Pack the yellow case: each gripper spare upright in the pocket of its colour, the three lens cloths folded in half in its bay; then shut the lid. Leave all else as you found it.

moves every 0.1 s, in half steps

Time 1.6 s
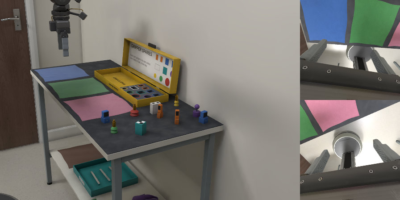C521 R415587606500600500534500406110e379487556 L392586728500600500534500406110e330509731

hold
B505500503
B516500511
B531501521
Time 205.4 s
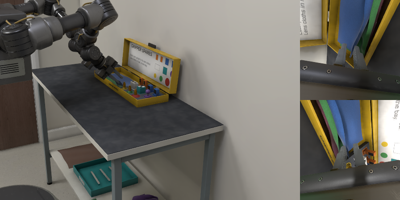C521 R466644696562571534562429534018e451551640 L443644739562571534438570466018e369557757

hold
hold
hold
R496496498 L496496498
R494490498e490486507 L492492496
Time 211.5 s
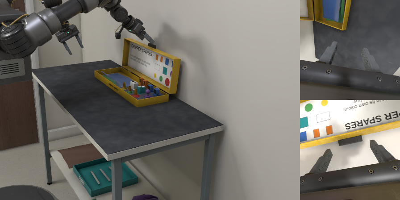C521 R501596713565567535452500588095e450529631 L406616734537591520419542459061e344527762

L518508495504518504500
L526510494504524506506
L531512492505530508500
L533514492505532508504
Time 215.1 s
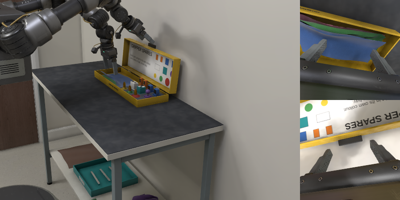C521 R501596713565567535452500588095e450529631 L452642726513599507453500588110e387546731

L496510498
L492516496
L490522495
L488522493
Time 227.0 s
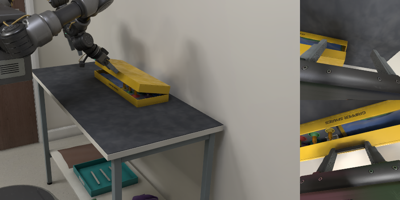C521 R458630690561572534452500588070e447537639 L405618734522597513452499588110e347523758

R486528497498502502500
R488522497
R492516500
R494508502500500502500
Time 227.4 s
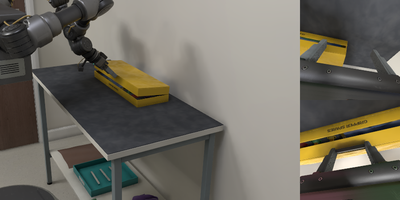C521 R456634689561572533452500588070e447540641 L406618734522597513452499588110e347523758

hold
hold
R496502502
R494504502
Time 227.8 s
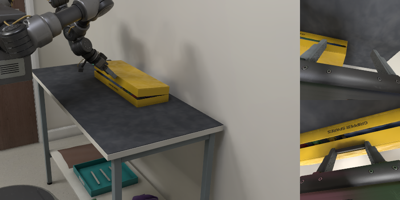C521 R456635689561572533452500588070e447541641 L406618734522597513452499588110e347523758

R492508502
R492512502498500502500
R490514501498500504500
R492512502
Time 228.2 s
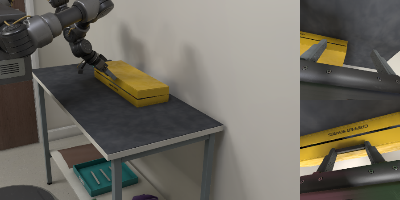C521 R456637689560573533452500588070e447542642 L406618734522597513452499588110e347523758

R492512502
R490516501
R490518501
R492510503
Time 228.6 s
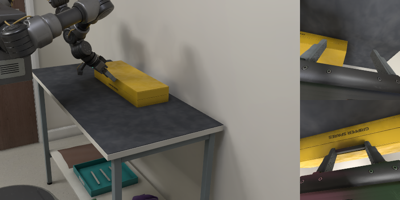C521 R455639688560573533452500588070e447544643 L406618734522597513452499588110e347523758

R492512503
R492514503
hold
hold
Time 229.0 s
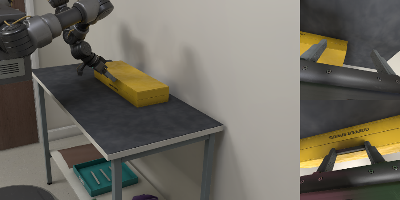C521 R455640688561572533452500588070e447545643 L405618734522597513452499588110e347523758

hold
R492512503500500504525
Re498500502
hold
hold
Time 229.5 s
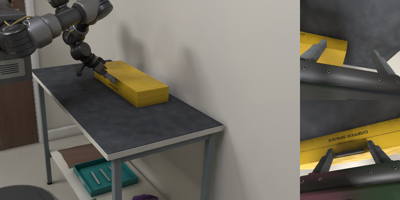C521 R454641689560573533452500588091e446545644 L405619734522597513452499588110e346523758

hold
hold
hold
hold
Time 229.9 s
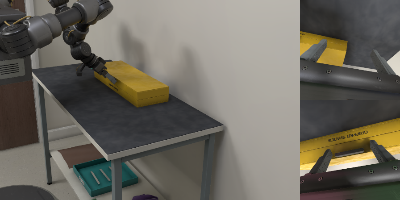C521 R454641689560573533452500588095e446545644 L405618734522597513452499588110e346523758

R500500500
hold
hold
R498496498500500500505
R492490496500500500510
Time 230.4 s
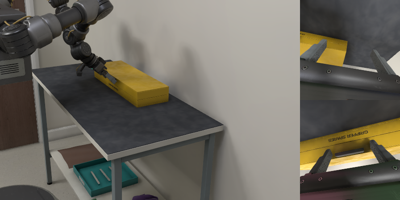C521 R454641689560573533452500588095e446545644 L405618734522597513452499588110e346523758

R485482491
R479474487498500500511e480466507
R475466478498500504500e480454499
R474462466496500508500e489446485
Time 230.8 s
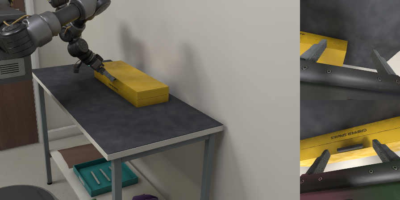C521 R450636686559574532452500588107e443538644 L405618734522597513452499588110e347523758

R475460448493500514500e492430467
R476456434491500517503e501422450
R474454426489502521500e514428433
R473452424487500523500
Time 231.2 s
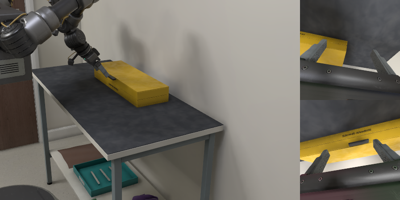C521 R445627674551582528453500588110e443524635 L405618734522597513452499588110e347523758

R474456428487500521500
R478460435489500519500
R483470451491500515500
R488480467493500512500
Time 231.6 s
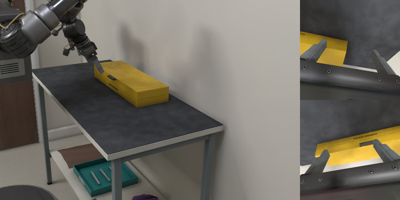C521 R441620662540589522453500588110e448515620 L405618734522597513452499588110e347523758

R495492484
hold
hold
hold
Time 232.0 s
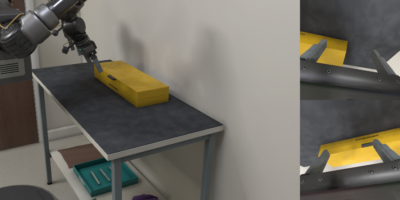C521 R440618659537591520452500588110e449514617 L405618734522597513452499588110e347523758

hold
hold
hold
hold
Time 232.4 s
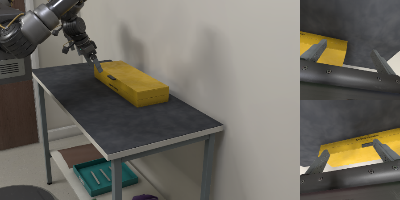C521 R440618659537591520453500588110e449514617 L405618734522597513452499588110e347523758

hold
hold
hold
hold
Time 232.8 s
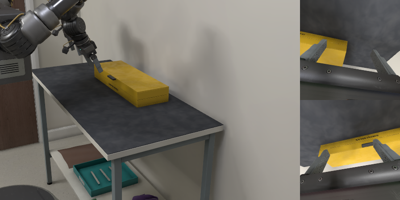C521 R440618659537591520453500588110e449514617 L405618734522597513452499588110e347523758

done
